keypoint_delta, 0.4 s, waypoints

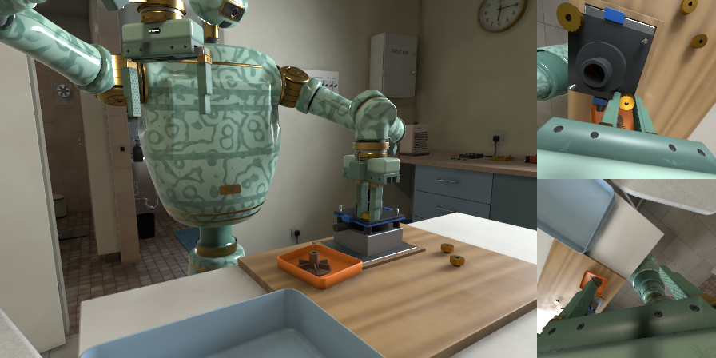R -155 -28 519, 0 100 0, -97 0 23, 110. L 207 192 669, -1 100 0, 50 0 -86, 22. Base. Camera 309, 0 17 99, 100 2 0

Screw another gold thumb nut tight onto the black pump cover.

R501500500 L501500500499501507499501493 B500500500
